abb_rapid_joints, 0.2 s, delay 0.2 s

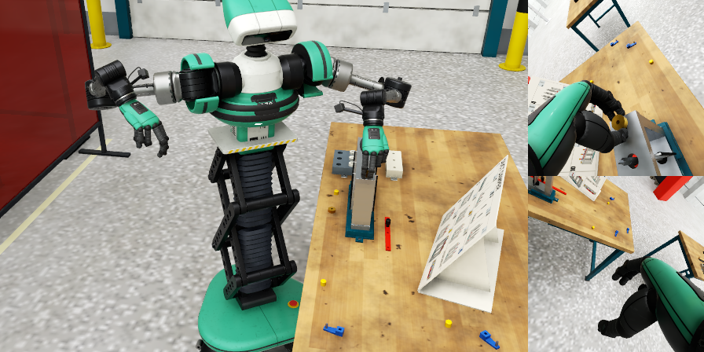R joints 111 110 -80 116 113 -86 -24, 311 -428 351, -2 -1 -100, 82 57 -2, 68, tips 15 5 124, 24 88 125, 6 88 125, -9 40 66, -21 39 59. L joints 54 63 -45 123 64 -74 28, 455 180 224, 0 0 -100, -91 42 0, 18, tips 16 -30 124, 24 -62 126, 6 -62 125, -10 -43 56, -22 -42 51. Torso joints 346. Base. Camera 1678 -652 1012, -81 33 -49, 38 93 0
T_ROB_R: MoveAbsJ [111.2,110.4,-79.7,116.3,113.0,-85.9,-24.3], vmax, fine, tool0;
T_ROB_R: g_MoveTo 68.0;
T_ROB_R: Set_thumb [15.1,5.4,124.4];
T_ROB_R: Set_index [24.1,88.3,125.4];
T_ROB_R: Set_middle [6.1,88.5,125.2];
T_ROB_R: Set_ring [-9.5,39.9,66.1];
T_ROB_R: Set_little [-21.1,38.6,59.4];
T_ROB_L: MoveAbsJ [53.5,62.9,-45.4,123.5,64.1,-73.6,27.9], vmax, fine, tool0;
T_ROB_L: g_MoveTo 17.5;
T_ROB_L: Set_thumb [15.6,-29.7,124.4];
T_ROB_L: Set_index [24.3,-61.9,125.5];
T_ROB_L: Set_middle [5.9,-62.5,125.4];
T_ROB_L: Set_ring [-10.1,-43.1,56.4];
T_ROB_L: Set_little [-21.6,-41.8,50.7];
Set_torso [345.8];
Set_base [0.0,0.0,0.0];

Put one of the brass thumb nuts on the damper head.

T_ROB_R: MoveAbsJ [111.2,110.4,-79.6,116.3,113.0,-86.0,-24.3], vmax, fine, tool0;
T_ROB_R: g_MoveTo 67.7;
T_ROB_R: Set_thumb [15.0,5.6,124.4];
T_ROB_R: Set_middle [6.2,88.3,125.1];
T_ROB_R: Set_ring [-9.5,39.8,66.1];
T_ROB_R: Set_little [-20.5,38.7,58.9];
T_ROB_L: MoveAbsJ [56.2,55.6,-43.3,102.7,98.7,-80.4,-39.0], vmax, fine, tool0;
T_ROB_L: g_MoveTo 2.5;
T_ROB_L: Set_thumb [15.7,-43.3,120.8];
T_ROB_L: Set_index [21.9,-52.3,122.7];
T_ROB_L: Set_middle [5.9,-54.1,122.2];
T_ROB_L: Set_ring [-10.6,-42.7,56.1];
T_ROB_L: Set_little [-21.9,-41.7,50.4];
Set_base [0.0,0.1,0.0];
